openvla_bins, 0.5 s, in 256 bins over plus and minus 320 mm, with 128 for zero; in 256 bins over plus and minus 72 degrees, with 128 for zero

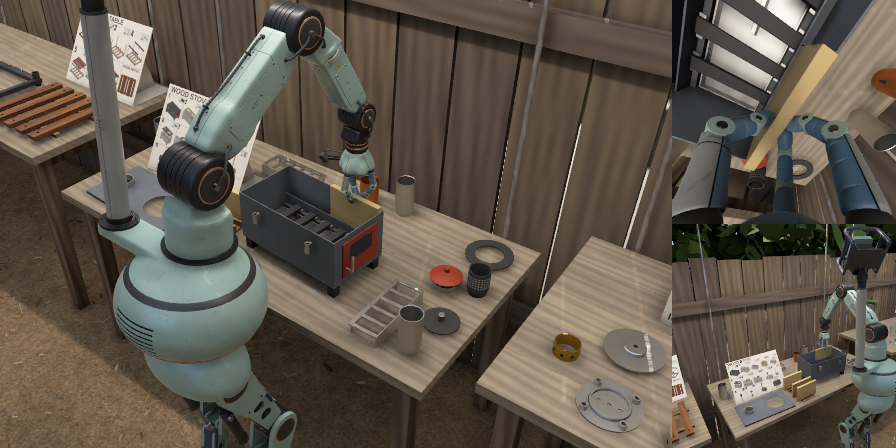R 58 -78 1900, 2 80 60, 67 -45 59, 10, tips 0 -20 145, 7 6 143, -7 6 142. Base. Camera 1902, 0 -81 -58

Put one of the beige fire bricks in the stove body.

128 128 128 128 128 128 31 128 116 134 130 135 130 126 135 130 128 128 128
